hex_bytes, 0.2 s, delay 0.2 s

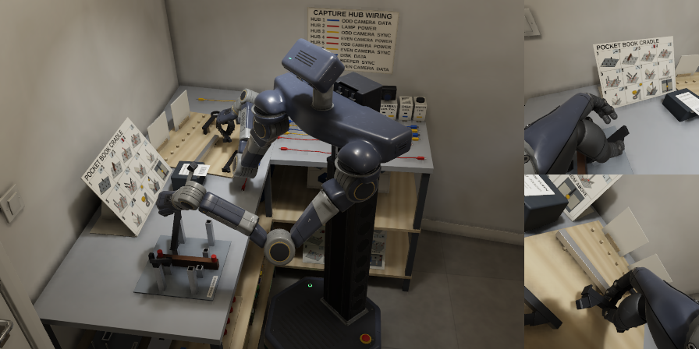R -221 1166 1899, -3 97 24, -98 -7 17, 6, tips 15 34 125, 24 54 126, 7 56 125, -10 42 56, -22 42 51. L -344 1059 1279, 8 82 57, 98 3 -19, 38, tips 15 -20 125, 24 -73 125, 6 -74 125, -10 -41 65, -22 -39 59. Base. Camera 1260, -3 60 80, 100 5 0

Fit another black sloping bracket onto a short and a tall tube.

8E79EC70174484B6E6FFF80080080080080080080080080080080080080080080080C95D6398287BE9B399280080080080080080080080080080080D804800800800800800800
